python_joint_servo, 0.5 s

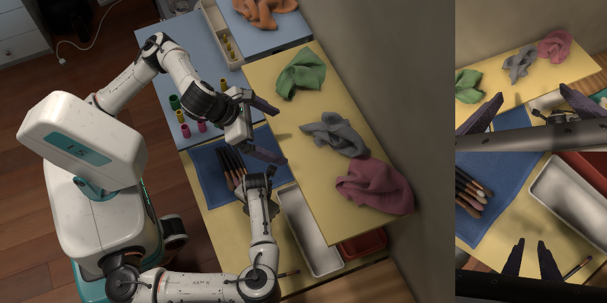R joints 103 28 -111 105 97 -72 46, 424 -96 73, 0 0 -100, 48 -88 0, 29. L joints 120 6 -69 82 -99 99 -119, 503 -53 464, 62 -17 -77, -26 -96 0, 128. Torso joints 301. Base. Camera 267 -600 1515, 9 46 -88, 93 -35 -9
right.servo_j([1.792, 0.482, -1.943, 1.837, 1.696, -1.259, 0.798])
right.gripper.move(0.029)
left.servo_j([2.092, 0.112, -1.209, 1.429, -1.731, 1.723, -2.081])
left.gripper.move(0.128)
torso.move(0.301)
base.move(0.000, 0.000, 0.000)

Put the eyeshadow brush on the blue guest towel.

right.servo_j([1.834, 0.762, -2.028, 1.964, 1.648, -1.251, 0.995])
